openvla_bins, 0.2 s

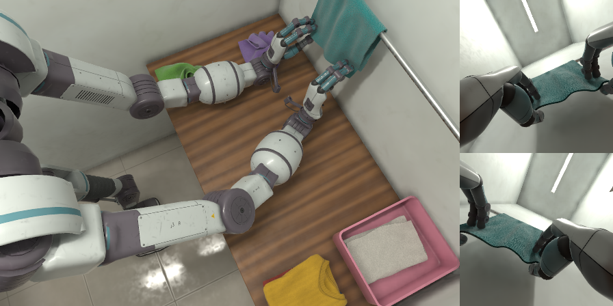R 346 -253 988, 74 -63 -23, -35 -8 -93, 29, tips 22 31 153, 29 81 155, 6 81 155. L 263 -392 1046, 87 -38 -31, 40 18 90, 29, tips 22 -31 153, 30 -81 155, 6 -81 154. Base. Camera 1148, 0 -33 -94

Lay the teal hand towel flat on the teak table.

128 128 128 128 128 128 44 128 130 128 128 126 128 128 126 128 128 128 128 128 128 128 45 128 125 128 128 130 128 128 130 128 128 128 128
